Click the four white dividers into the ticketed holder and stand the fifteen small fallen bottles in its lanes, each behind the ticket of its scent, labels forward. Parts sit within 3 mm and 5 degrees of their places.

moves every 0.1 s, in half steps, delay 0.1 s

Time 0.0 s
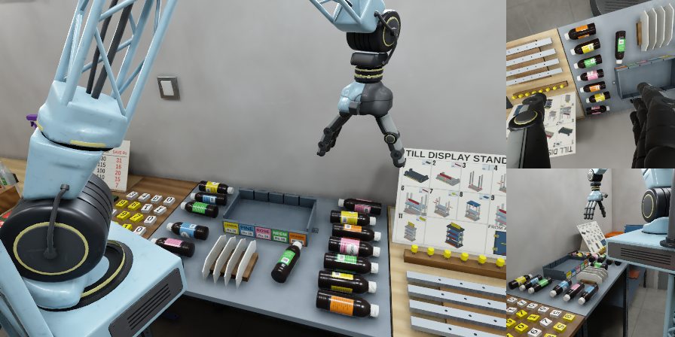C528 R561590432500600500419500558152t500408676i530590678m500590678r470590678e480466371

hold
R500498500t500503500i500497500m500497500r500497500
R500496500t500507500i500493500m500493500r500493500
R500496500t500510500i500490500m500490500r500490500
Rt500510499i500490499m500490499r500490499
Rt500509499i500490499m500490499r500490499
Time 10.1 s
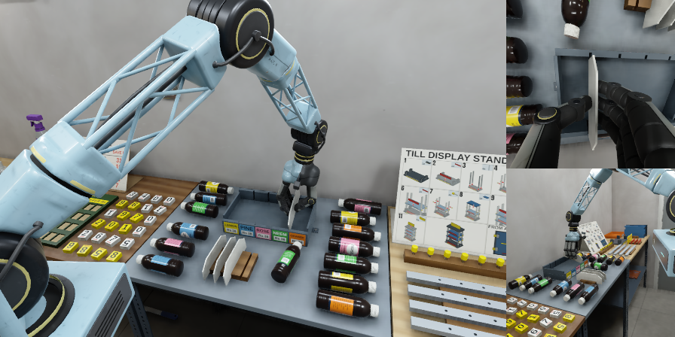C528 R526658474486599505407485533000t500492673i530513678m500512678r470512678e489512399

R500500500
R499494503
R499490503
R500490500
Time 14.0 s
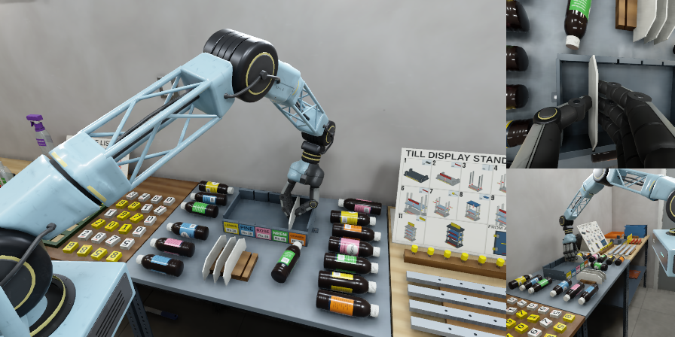C528 R526662474472594481409481537000t500492673i530513678m500513678r470512678e491530410

R500520500
R500526500
hold
R500522500
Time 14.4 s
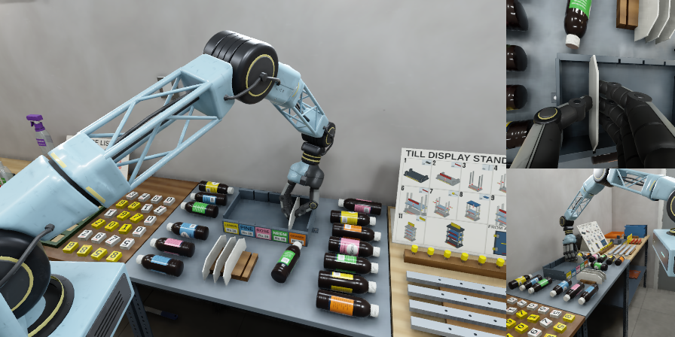C528 R526663474472594482409480536000t500493673i530513678m500513678r470513678e491531410

R500514500
R500506500
R500500500
R500496500
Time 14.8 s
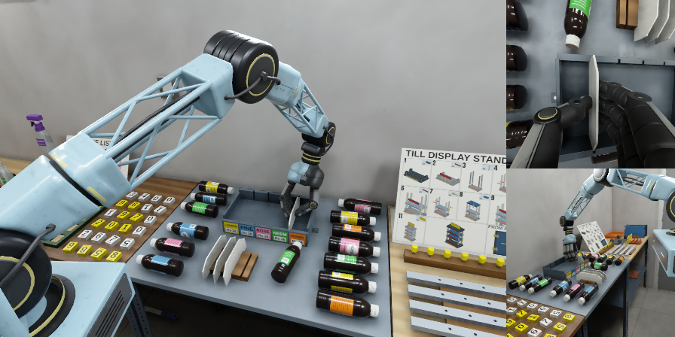C528 R526663474472594482409480536000t500493673i530513678m500513678r470513678e491531410

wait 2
R500500500t500511495i500492497m500492497r500492497
R501504502t500500499i500499500m500499500r500499500
Rt500499500i500501500m500501500r500501500
R500502500
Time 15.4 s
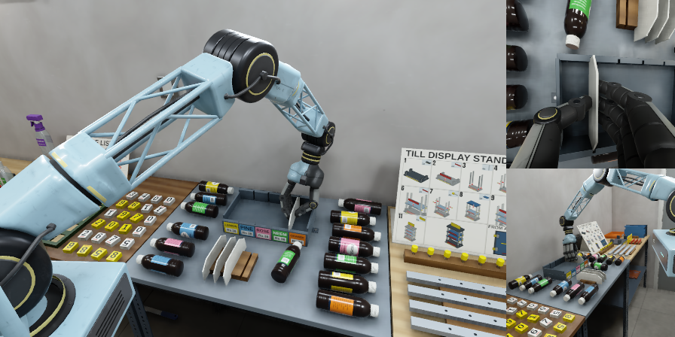C528 R526663474473594481409481536000t500492673i530514679m500514678r470514678e491531410

R500496500t500499500i500501499m500501499r500501499
R500484500
R500466500t500496500i500504500m500504500r500504500
R497452497t500496500i500503500r500504500
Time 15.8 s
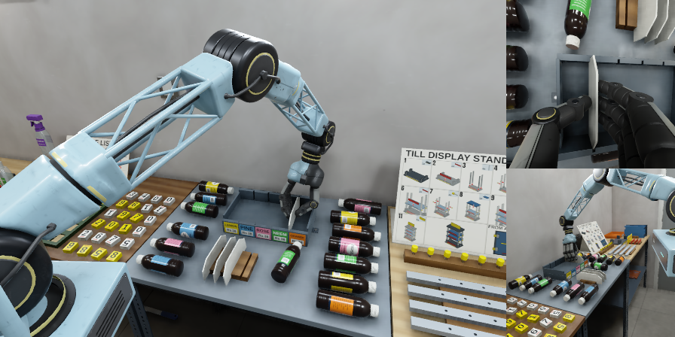C528 R526661474473594481409481536002t500490673i530516678m500516678r470515678e491530410

R482450485m500502500r500502500
R464452470502500499500t500495501
R447460455508500497500t500495502i500499500m500499500r500499500e469408464
R434466444511500494500t500495502e464398455
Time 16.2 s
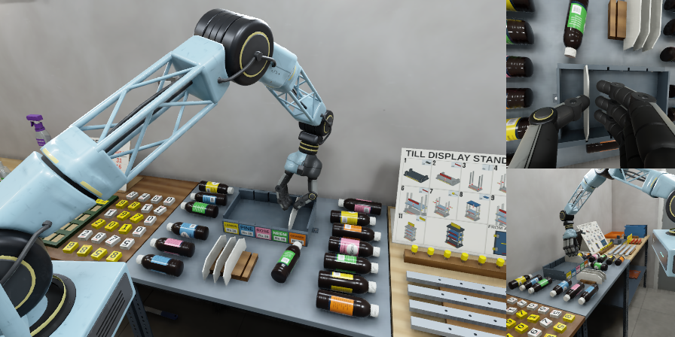C528 R523651471473595482409481536009t500486674i530518678m500518678r470518678e488519406

R427472436510500492500
R424478431513500494500
R418484427514500493500
R410492423514500493500
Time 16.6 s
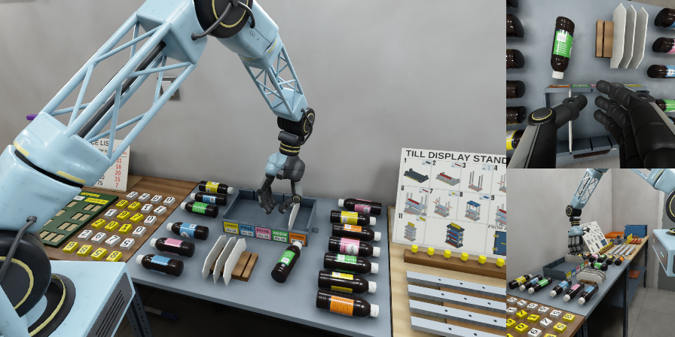C528 R508646458478597490408483535013t500482675i530518678m500518678r470518678e480497395

R404500419516500492500t500499500
R404514417514500493500
R406530418511500494500
R426546439505500496500
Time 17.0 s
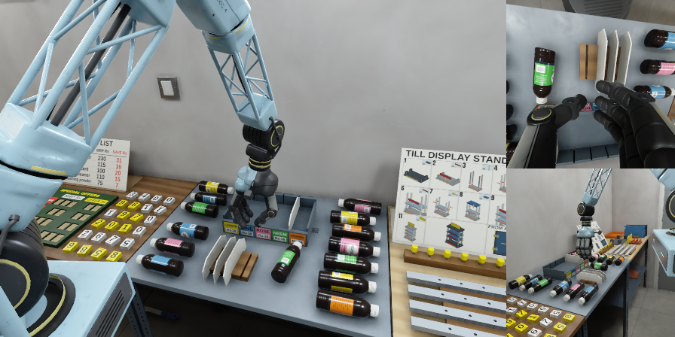C528 R488646441485599502407485533013t500481675i530517678m500518678r470518678e471481382

R455556462
R482544483
R494520494
hold
